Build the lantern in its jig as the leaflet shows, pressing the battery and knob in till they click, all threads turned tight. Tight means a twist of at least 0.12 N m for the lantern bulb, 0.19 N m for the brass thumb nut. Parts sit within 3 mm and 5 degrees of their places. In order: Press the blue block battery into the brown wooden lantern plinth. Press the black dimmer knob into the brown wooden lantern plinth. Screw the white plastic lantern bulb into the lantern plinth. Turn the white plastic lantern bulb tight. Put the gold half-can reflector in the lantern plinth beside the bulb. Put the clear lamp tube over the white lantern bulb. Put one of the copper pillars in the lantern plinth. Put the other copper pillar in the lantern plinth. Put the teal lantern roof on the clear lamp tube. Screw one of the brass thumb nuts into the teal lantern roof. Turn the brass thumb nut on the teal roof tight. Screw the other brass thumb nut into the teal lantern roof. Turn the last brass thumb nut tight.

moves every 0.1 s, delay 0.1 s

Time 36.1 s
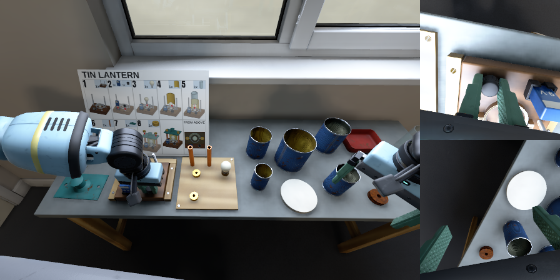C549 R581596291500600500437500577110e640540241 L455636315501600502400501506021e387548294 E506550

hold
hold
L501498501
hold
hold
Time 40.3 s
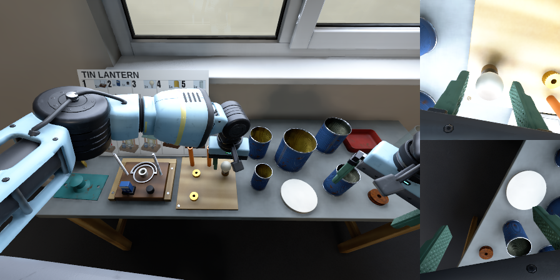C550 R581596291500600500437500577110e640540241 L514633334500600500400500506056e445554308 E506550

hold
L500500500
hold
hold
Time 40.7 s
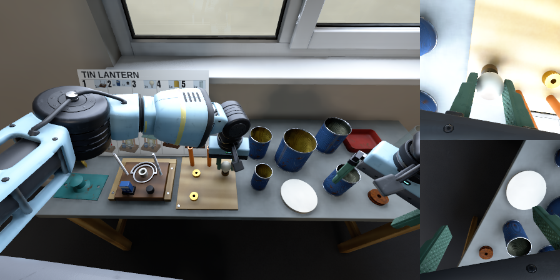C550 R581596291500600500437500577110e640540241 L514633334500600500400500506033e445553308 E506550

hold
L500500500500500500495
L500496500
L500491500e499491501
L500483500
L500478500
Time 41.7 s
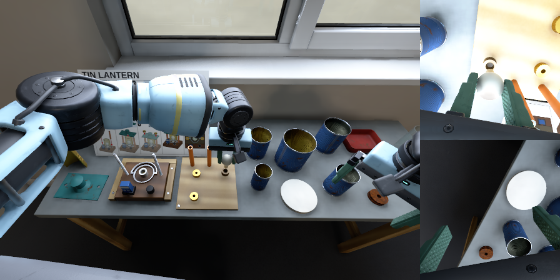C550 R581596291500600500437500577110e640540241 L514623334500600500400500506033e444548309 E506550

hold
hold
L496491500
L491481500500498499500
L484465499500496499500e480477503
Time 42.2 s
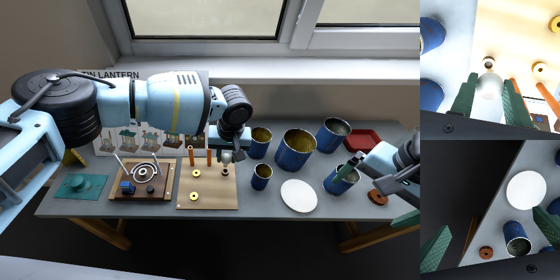C550 R581596291500600500437500577110e639540241 L513621334500600500400500506033e443547309 E506550

L477455498500495500500
L465456498500493500500
L454467497499490500500
L444477497499488500500e446485491
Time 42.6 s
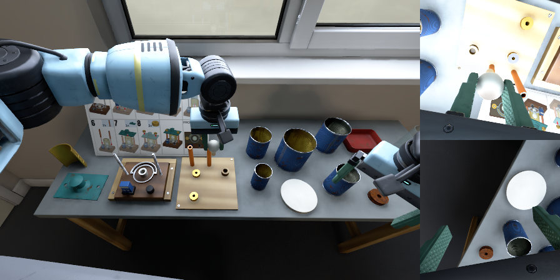C550 R581595291500600500437500577110e639540241 L498602333501600501400501495033e425535308 E506550

L438483496499487500500e443485486
L438486496499487500500
L441489496499487501500
L448493496500489501500
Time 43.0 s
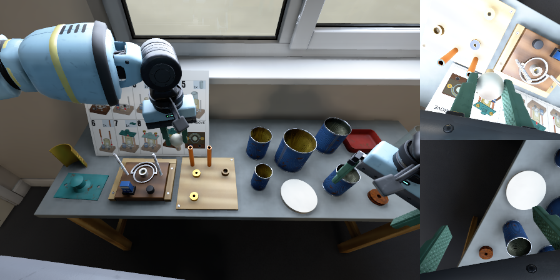C550 R581596291500600500437500577110e640540241 L475596332501600500402501478033e407531304 E506550

L454497497500490500500
L458500498500491500500e469499481
L463503498499492501500
L474515498499495501500
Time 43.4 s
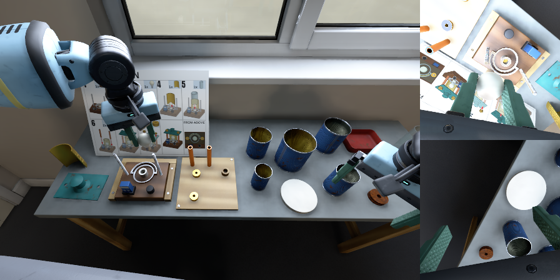C550 R581596291500600500437500577110e640540241 L456595331501600501407501464033e390531295 E506550

L483530499500497500500
L488545499500497500500
L489551500500497500500e496520498
L490543500e498516499
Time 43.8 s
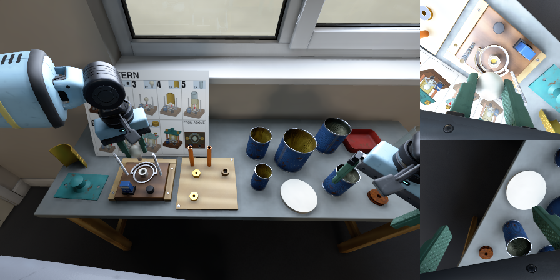C550 R581596291500600500437500577110e640540241 L449610330500600499409500459033e384536291 E506550

L493528500501499500500e499511499
L497514499
hold
hold
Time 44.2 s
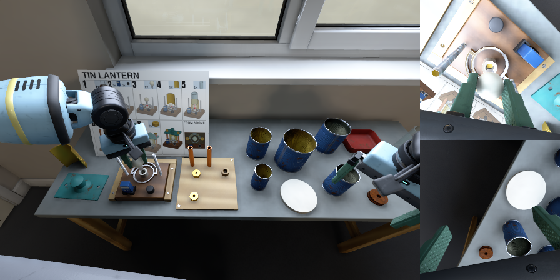C550 R581596291500600500437500577110e640540241 L446620330500600500409500458033e384541291 E506550

hold
L501505500
L501509500499500501500
L500510501
L500509501
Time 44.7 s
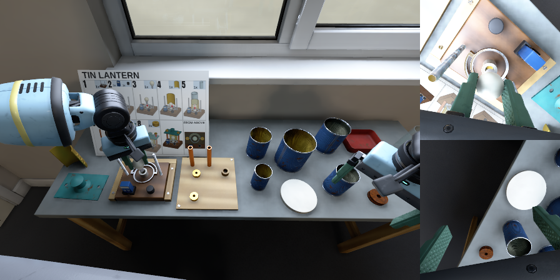C550 R581596291500600500437500577110e640540241 L447622330499600500409499458033e384543292 E506550

L501508500
L501507500501503500500
L500504500501518500500
L500502500500535500500e501498501
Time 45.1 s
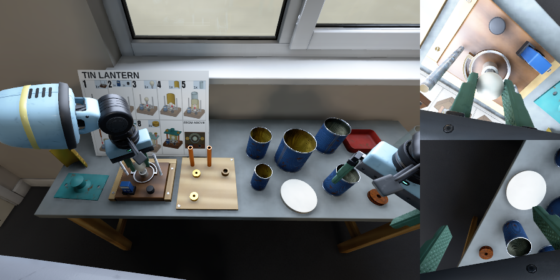C550 R581596291500600500437500577110e640540241 L447626331499600500409499459033e385544292 E506550

L500502500499547500500
L500502500499554500500
L500502500500557500500e500498500
L500502500500557500500
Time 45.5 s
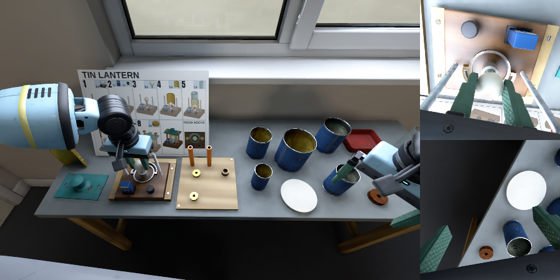C550 R581596291500600500437500577110e639540241 L447626331500600500402500521033e385544292 E506550

L500502500500557500500
L500502500500557500500e501497501
L500502500500557500500
L500502500500557500500
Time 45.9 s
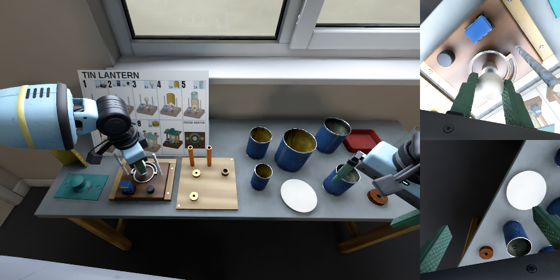C550 R581596291500600500437500577110e640540241 L447626331501600501450500586033e385542292 E506550

L500502500499557500500e500499500
L500502500500556500500
L500502500500556500500e501498501
L500502500500557500500
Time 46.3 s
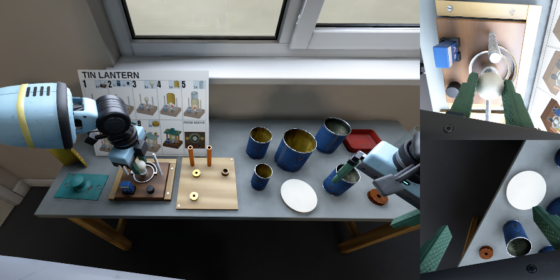C549 R581596291500600500437500577110e639540241 L447626331502600500529499596033e385542292 E506550

L500502500500557500500e503499502
L500502500500557500500
L500502500500557500500e504498503
L500502500500557500500
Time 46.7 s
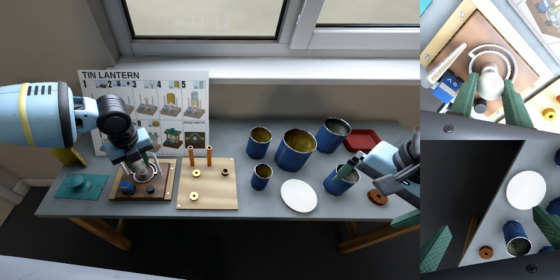C550 R581596291500600500437500577110e640540241 L447626331502600499591499542033e385541293 E506550

L500502500500557500500
L500502500500555500500e503499502
L500502500500546500500
L500502500500535500500
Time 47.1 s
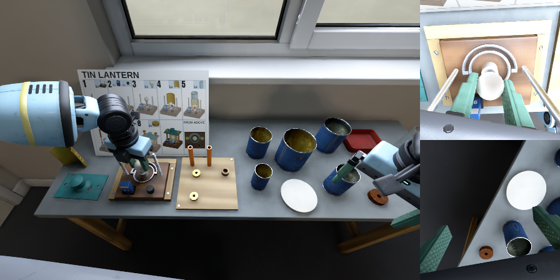C550 R581596291500600500437500577110e640540241 L447626330501600498593498462033e386540293 E506550

L500502500500520500500
hold
hold
hold
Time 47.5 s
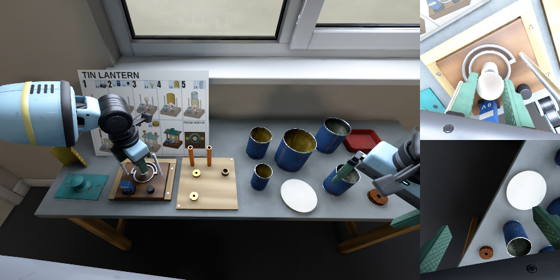C550 R581596291500600500437500577110e640540241 L447626331501600498575498434033e386540293 E506550

L500502500500500500511
hold
hold
hold
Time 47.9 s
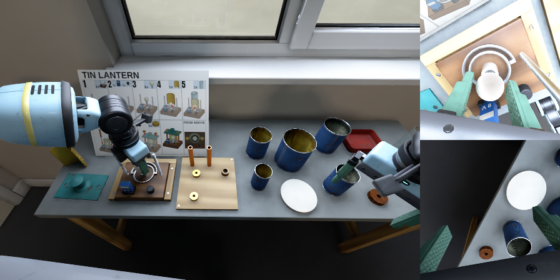C550 R581596291500600500437500577110e640540241 L447627330501600498575498434044e386541293 E506550

L500500500500489500500
L500500500500471500500e500499500
L500500500500455500500
L500499500500445500500
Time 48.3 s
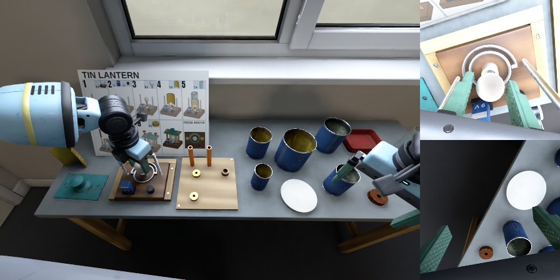C550 R581596291500600500437500577110e639540241 L447627331501600498594498467044e386541293 E506550

L500500500500442500500e500500500
L500499500500442501500
L500499500500442500500
L500500500500442500500e499503499
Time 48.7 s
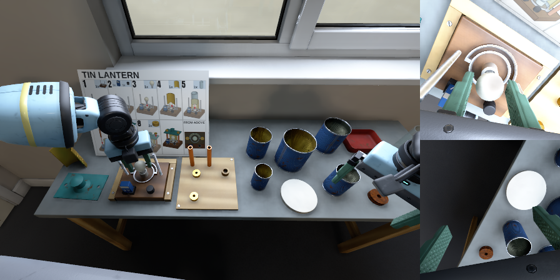C550 R581596291500600500437500577110e639540241 L447626330501600498592499540044e386541293 E506550

L499500500500443500500
L500500500500443500500e500500500
L500501500500442500500
L500500500500442500500
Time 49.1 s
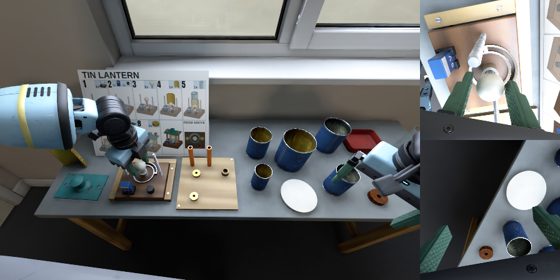C550 R581596291500600500437500577110e640540241 L447626330502600500530500595044e385542292 E506550

L500500500500443500500e500500500
L500500500500443500500
L501499500500443500500
L500500499499442500500e500502500
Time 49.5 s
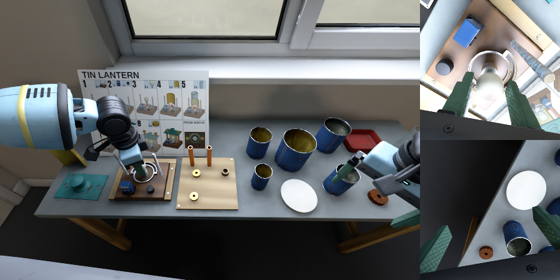C550 R581596291500600500437500577110e639540241 L447626330501600501449500586044e385542292 E506550

L500500500500442500500
L500500501500443500500
L500500500500443500500e500501500
L500500500500441500500
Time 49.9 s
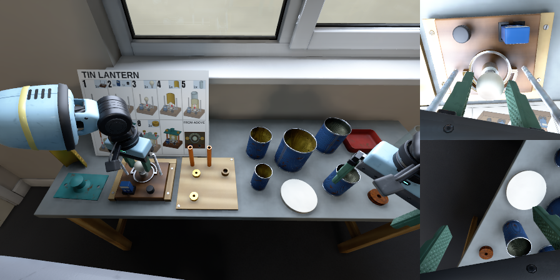C550 R581596291500600500437500577110e640540241 L447626330500600500402500518044e385544292 E506550

L500499500500440500500e500501500
L500500499500440500500
L500500500500440500500e500500500
L500500500500440500500
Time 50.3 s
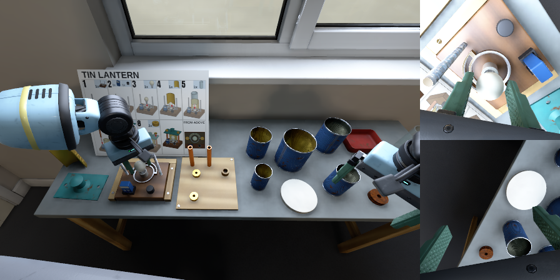C550 R581596291500600500437500577110e640540241 L447626330499600500423499436044e385544292 E506550

L500499501500440500500
L500500500500448500500
L500500500500460500485e500500500
L500500500500477500500
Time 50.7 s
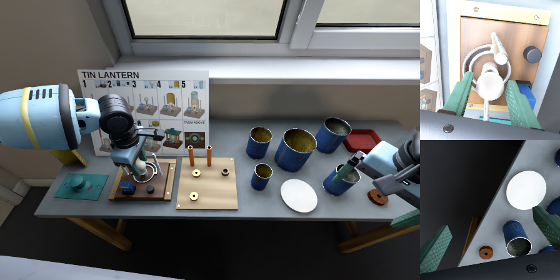C550 R581596291500600500437500577110e640540241 L447626330500600498493498400044e385546292 E506550

L500500500500491500500
hold
L500500500500502500500
L500500500500516500495
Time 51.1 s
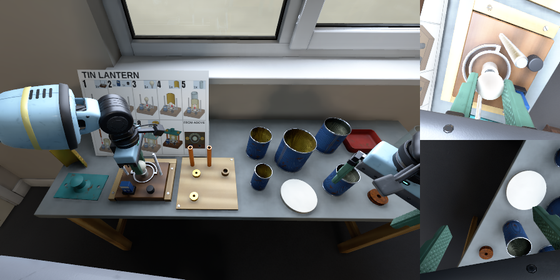C550 R581596291500600500437500577110e640540241 L447626330500600498507498400033e385545292 E506550

L500500500500534500500
L500500500500549500500e501497501
L500500500500556500500
L500500500500559500500
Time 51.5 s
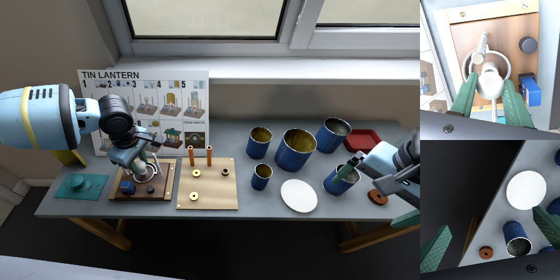C550 R581596291500600500437500577110e640540241 L447626330499600499454499411033e385545292 E506550

L500500500500560500500e501496501
L500500500500560500500
L500500500500560500500
L500500499500560500500e500497500
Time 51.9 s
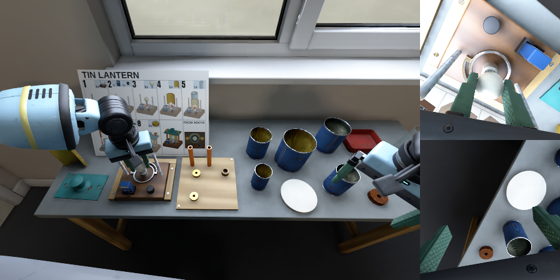C550 R581596291500600500437500577110e639540241 L446626330500600500402500479033e385544292 E506550

L500500499500560500500
L500500500499560500500
L500500500499558500500e501497501
L500500500500557500500
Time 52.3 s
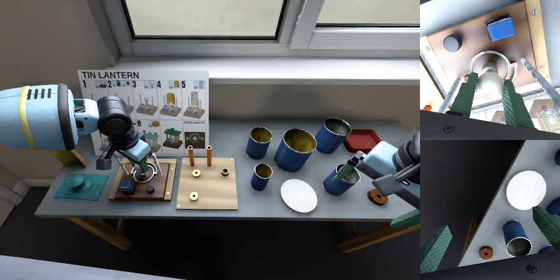C550 R581596291500600500437500577110e639540241 L447626330501600500421500562033e385543292 E506550

L500500500500557500500
L500500500500558500500e501497501
L500500500500558500500
L500500500500557500500
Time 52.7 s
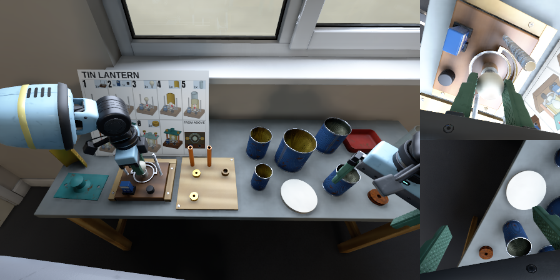C550 R581596291500600500437500577110e640540241 L447626330501600500494500600033e385542292 E506550

L500500500500557500500e500498500
L500500500500557500500
L500500500500557500500e501497501
L500500500500557500500
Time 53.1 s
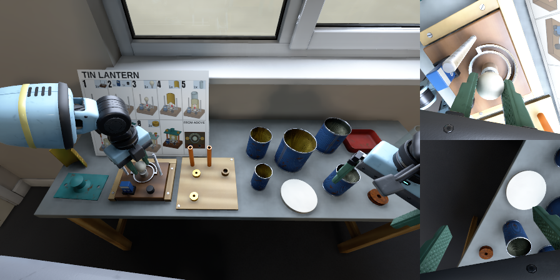C550 R581596291500600500437500577110e640540241 L447626330502600499571499571033e385541292 E506550

L500500500500558500500
L500500500500558500500e503498502
L500500500500558500500
L500500500500556500500
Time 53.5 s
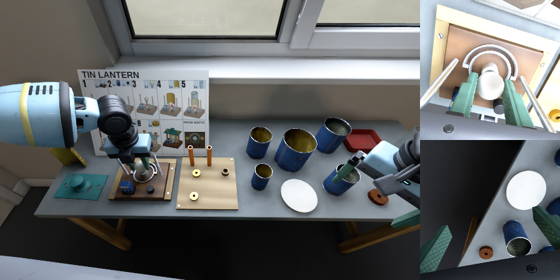C550 R581596291500600500437500577110e640540241 L447626330501600498600499493033e386541293 E506550

L500500500500547500500e503498502
L500500500500534500500
L500500500500518500500
hold
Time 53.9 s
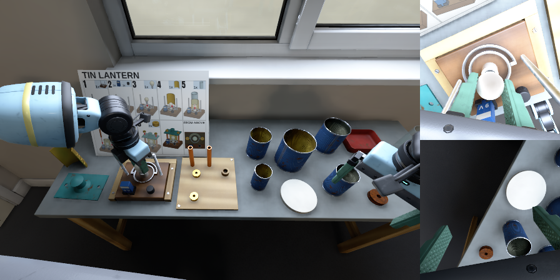C550 R581596291500600500437500577110e640540241 L447627330500600498578498437033e386540293 E506550

hold
L500500500500500500511
hold
hold
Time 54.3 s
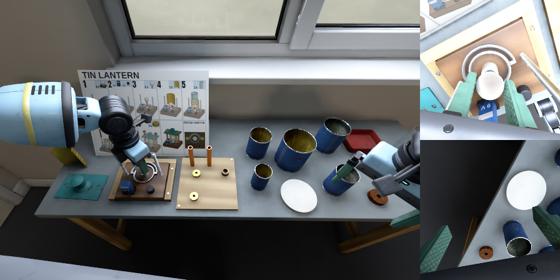C550 R581596291500600500437500577110e640540241 L447627330500600498577498436043e386540293 E506550

hold
L500500500500499500500
L500500500500486500500
L500500500500467500500
L500500500500452500500e500500500
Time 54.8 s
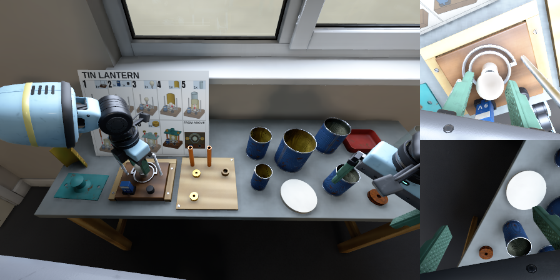C550 R581596291500600500437500577110e639540241 L447627330501600498585498448044e386541293 E506550

L500500500500444500500
L500500500500442500500
L500500500500442500500e500501500
L500500501500442500500
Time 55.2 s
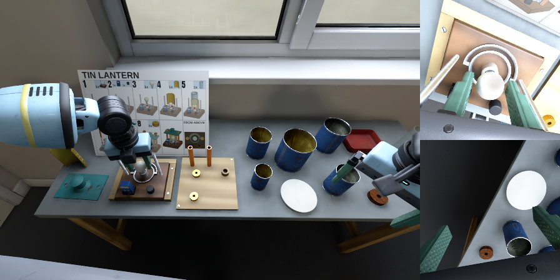C550 R581596291500600500437500577110e639540241 L447627330502600498597499526044e386541293 E506550

L500500500500443500500
L499500500500443500500e499501499
L500500500500442501500
L501500500500443500500
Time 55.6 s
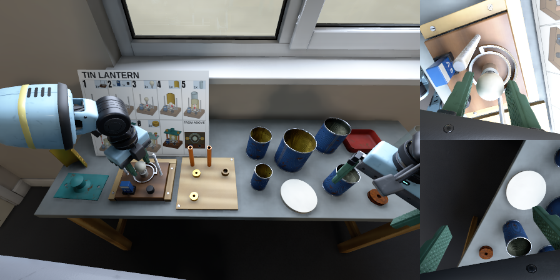C550 R581596291500600500437500577110e640540241 L447627331502600500534500594044e385542292 E506550

L500501499500443500500e500501500
L499500500500442500500
L500499500500442500500
L500500500500443500500e500501500
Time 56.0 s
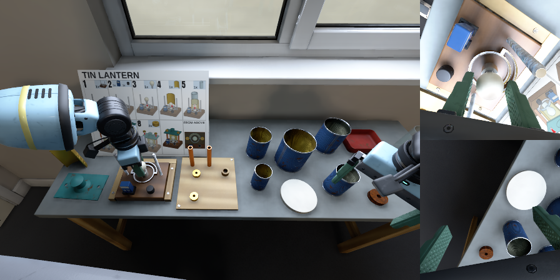C550 R581596291500600500437500577110e639540241 L446627330501600501452500588044e385543292 E506550

L500500500500443500500
L501500500500443500500
L500500500500442500500e501502501
L500500500500442500500
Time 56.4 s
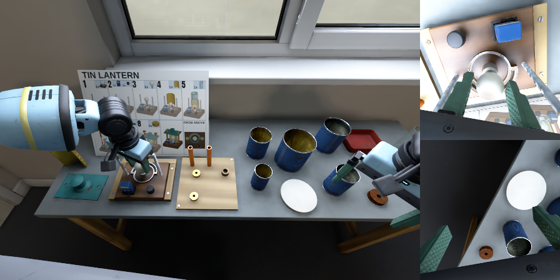C550 R581596291500600500437500577110e639540241 L447627330500600501405500532044e385544292 E506550

L500500500500442500500e500501500
L500500500500441500500
L500500500500440500500e502502501
L500500500500439500500
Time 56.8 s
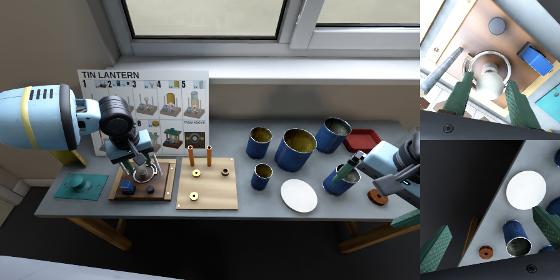C550 R581596291500600500437500577110e640540241 L447627330499600499414499449044e385544292 E506550

L500500500500439500500e500502500
L499501500500442500500
L500500500501451500500
L500500500501463500485
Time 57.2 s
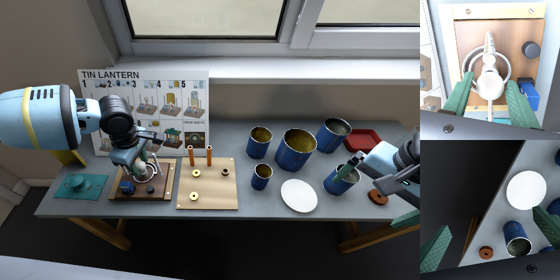C550 R581596291500600500437500577110e640540241 L446626330499600499491499400044e385546292 E506550

L500500500500480500500e500499500
L500500500500493500500
hold
L500500500500503500500
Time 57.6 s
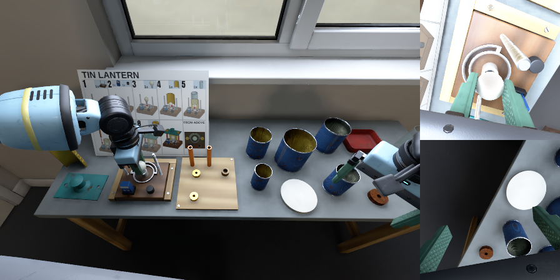C550 R581596291500600500437500577110e639540241 L447627330500600499510499400034e385546292 E506550

L500500500500520500494
L500500500500538500500
L500500500500551500500e501496501
L500500500500557500500
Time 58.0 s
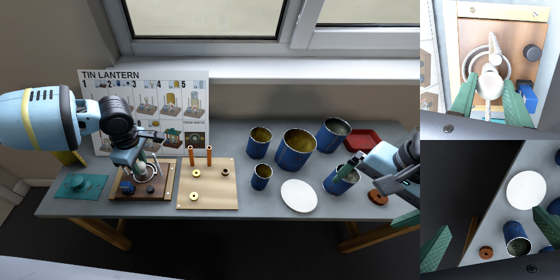C550 R581596291500600500437500577110e640540241 L447627330499600499472499404033e385546292 E506550

L500500500500560500500
L500500500500560500500e501497501
L500500500500560500500
L500500500500560500500
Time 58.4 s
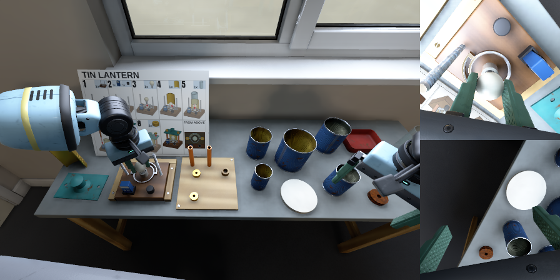C550 R581596291500600500437500577110e640540241 L447627330499600500408500460033e385544292 E506550

L500500500500559500500e501495501
L500500500500558500500
L500500500500558500500
L500500500500558500500
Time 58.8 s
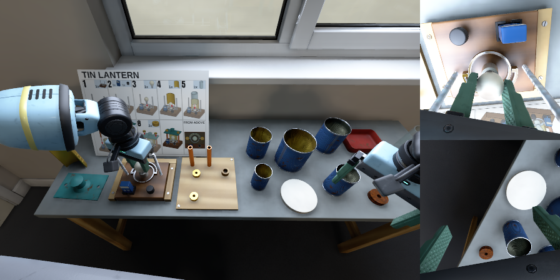C550 R581596291500600500437500577110e639540241 L447627330501600501410500544033e385543292 E506550

L500500500500558500500e501497501
L500500500500557500500
L500500500500557500500
L500500500500557500500e500497500
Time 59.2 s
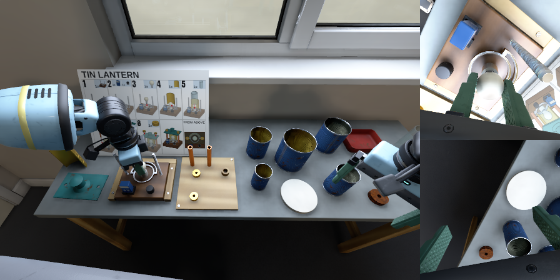C550 R581595291500600500437500577110e639540241 L447627330502600500474500597033e385542292 E506550

L500500500500558500500
L500500500500558500500
L500500500500558500500e501496501
L500500500500557500500
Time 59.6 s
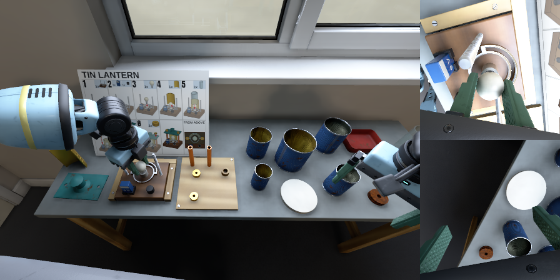C550 R581596291500600500437500577110e640540241 L447627330502600499556499583033e385542292 E506550

L500500500500557500500
L500500500500558500500e503498502
L500500500500558500500
L500500500500559500500
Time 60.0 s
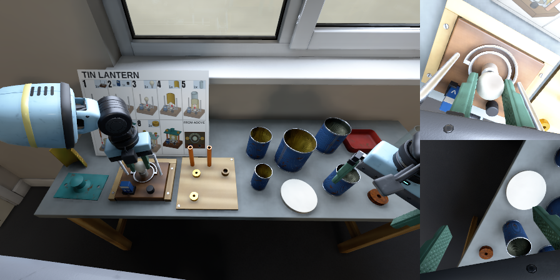C550 R581596291500600500437500577110e640540241 L447627330501600498599499513033e386541293 E506550

L500500500500556500500e501498501
L500500500500546500500
L500500500500532500500
L500500500500516500500
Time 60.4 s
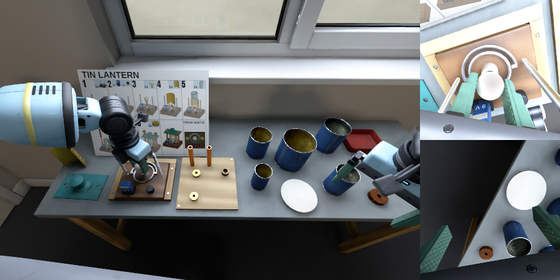C550 R581596291500600500437500577110e639540241 L447627330500600498580498439033e387540293 E506550

hold
hold
L500500500500500500511
hold
